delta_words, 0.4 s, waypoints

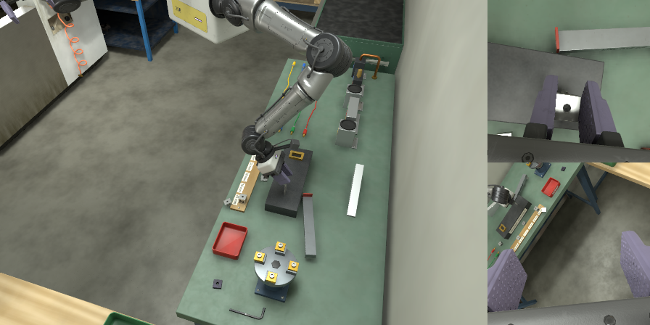R -583 425 1005, 51 61 -61, -85 25 -46, 94. L 128 899 809, 60 78 -19, -30 0 -95, 24. Base. Camera 1026, 0 72 70, 100 1 0

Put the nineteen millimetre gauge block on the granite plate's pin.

R right 0 L right 11 down 4 near 4 close 12 B500500500
